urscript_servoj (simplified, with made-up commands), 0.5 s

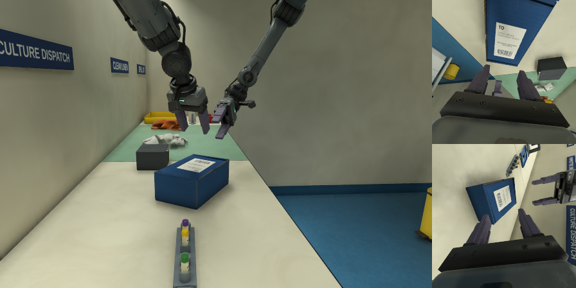R joints 58 53 -121 74 0 49 126, 385 -252 173, -2 87 -50, -1 50 87, 60. L joints 64 19 -108 93 -34 -15 62, 379 -75 205, 3 -50 -87, 100 3 3, 60. Torso joints 681. Base. Camera -14 636 346, 41 -89 -23, -91 -42 2
right: servoj([1.0122, 0.9321, -2.1183, 1.2984, 0.0016, 0.8496, 2.1926])
right: rq_move(91)
left: servoj([1.1182, 0.3244, -1.8839, 1.6176, -0.5955, -0.2698, 1.0877])
left: rq_move(92)
set_torso([0.681])
set_base([0.000, 0.000, 0.0000])

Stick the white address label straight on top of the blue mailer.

halt
